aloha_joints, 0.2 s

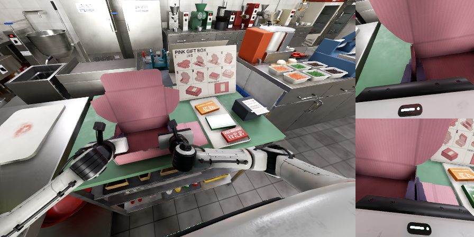R joints 37 28 -72 119 -17 -87 76, 525 -88 40, 89 -3 -45, -4 -100 -1, 3. L joints 32 38 -56 122 2 -79 62, 534 151 26, 79 -2 -61, -3 -100 0, 9. Torso joints 357. Base. Head -15 46. Camera 145 -22 478, 67 -19 -71, -27 -96 0
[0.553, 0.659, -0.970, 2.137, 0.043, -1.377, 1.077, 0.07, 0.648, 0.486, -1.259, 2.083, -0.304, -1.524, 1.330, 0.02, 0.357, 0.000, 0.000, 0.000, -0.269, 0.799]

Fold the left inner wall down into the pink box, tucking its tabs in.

[0.550, 0.658, -0.975, 2.128, 0.044, -1.370, 1.077, 0.00, 0.636, 0.484, -1.258, 2.045, -0.281, -1.495, 1.337, 0.00, 0.356, 0.000, 0.000, 0.000, -0.269, 0.799]
